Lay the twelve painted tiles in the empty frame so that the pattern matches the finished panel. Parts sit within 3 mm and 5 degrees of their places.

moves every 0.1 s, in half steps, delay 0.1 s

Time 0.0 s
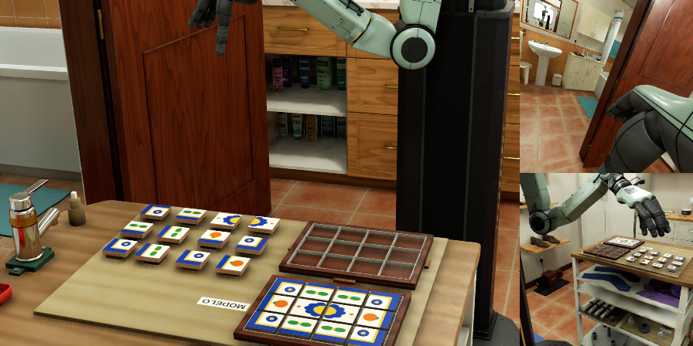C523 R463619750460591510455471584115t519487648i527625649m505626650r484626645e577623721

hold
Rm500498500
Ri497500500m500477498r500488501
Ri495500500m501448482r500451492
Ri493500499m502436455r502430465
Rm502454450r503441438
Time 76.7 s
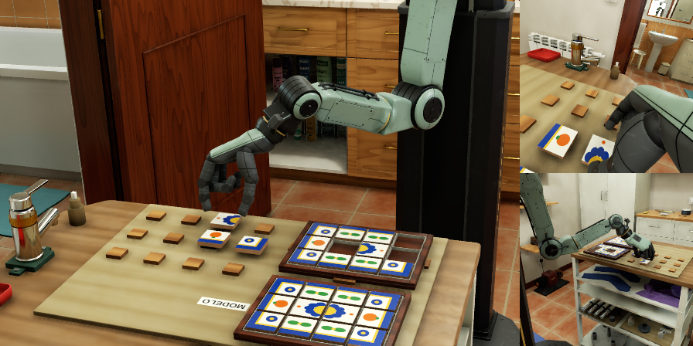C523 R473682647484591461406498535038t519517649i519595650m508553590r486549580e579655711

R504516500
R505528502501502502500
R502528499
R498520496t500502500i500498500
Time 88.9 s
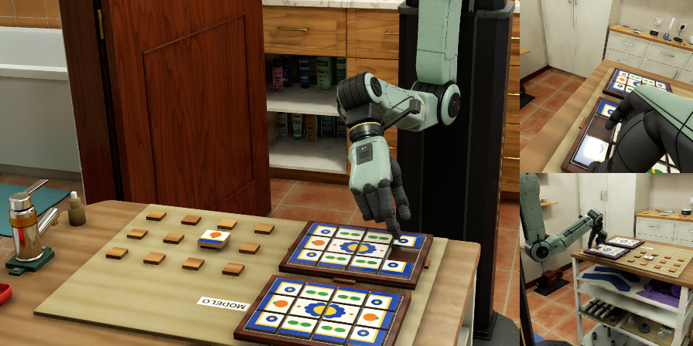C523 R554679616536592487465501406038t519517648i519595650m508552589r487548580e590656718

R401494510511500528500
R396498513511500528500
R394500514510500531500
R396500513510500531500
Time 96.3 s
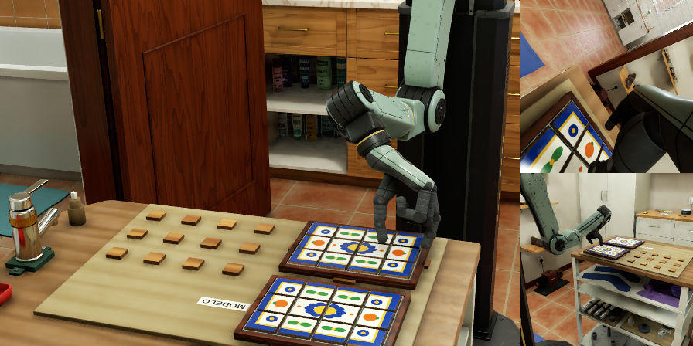C523 R556679604485590460595501468038t519517649i519595650m508553589r487548579e579653700

R507432521t500495500i500505500
R510430531t500492500i500508500
R511436539t500489500i500510499
R512446541t500491500i500508499
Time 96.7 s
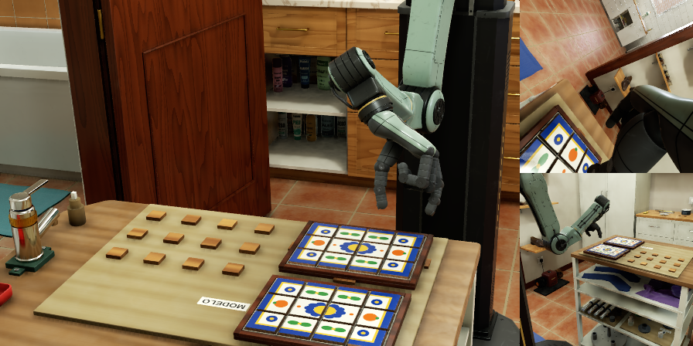C523 R558664609485590460595502467047t519512649i519601650m508552589r487548579e578653699

R512460536i500505500
R509472529
R507484519
R502492510
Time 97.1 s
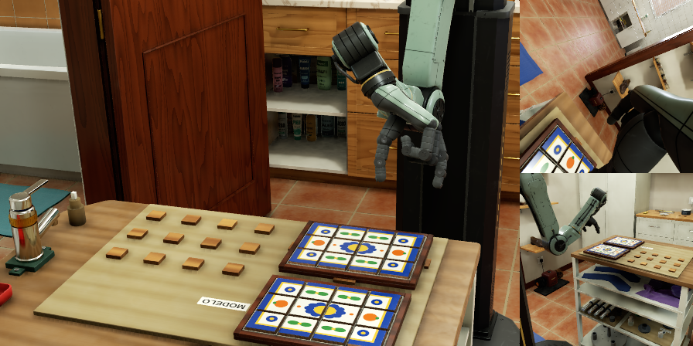C523 R560656616485590460595502468057t519504649i519608650m508552589r487548579e578653701

R502496504t501500500
R501498502
hold
hold
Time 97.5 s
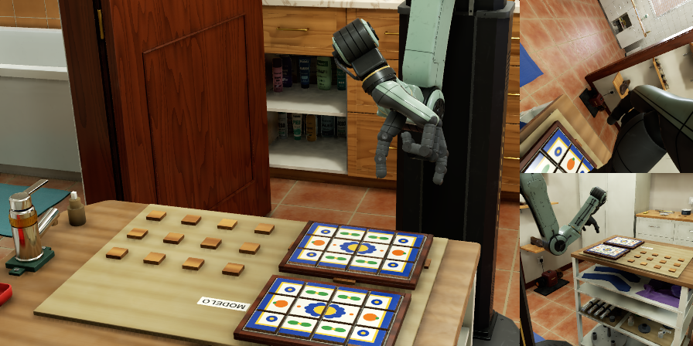C523 R561655618485590460595501468057t520504649i519608650m508552589r487548579e578653701

hold
hold
hold
hold
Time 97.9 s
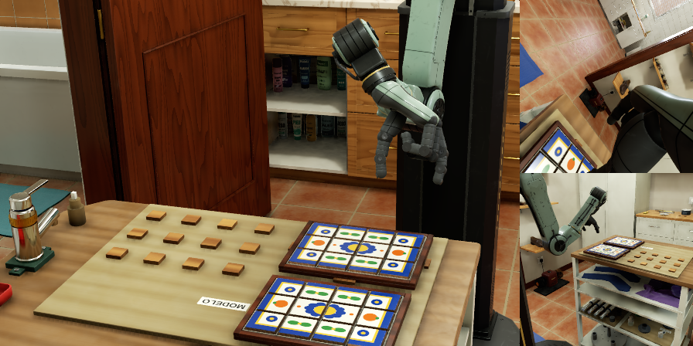C523 R561655618485590460595501468057t520504649i519608650m508552589r487548579e578653701

hold
hold
hold
hold
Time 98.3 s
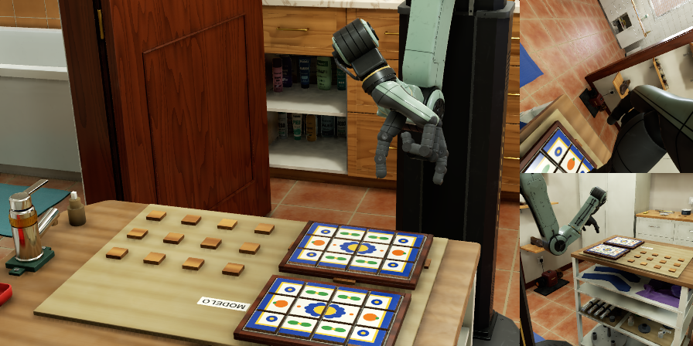C523 R561655618485590460595501468057t520504649i519608650m508552589r487548579e578653701

done
